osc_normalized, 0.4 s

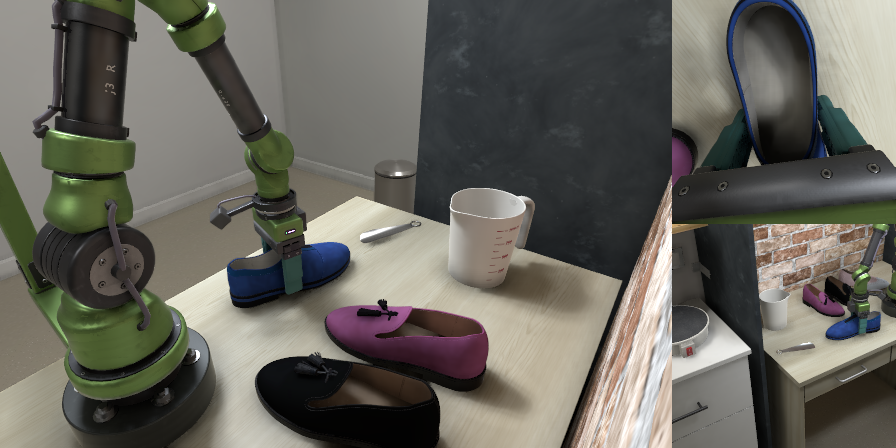R 267 35 766, 0 0 -100, 27 96 0, 69. Camera -88 -424 1176, 64 60 -48, 67 -74 -3

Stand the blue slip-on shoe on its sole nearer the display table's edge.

[-0.018, -0.026, 0.306, 0.001, 0.005, 0.171, -0.23]
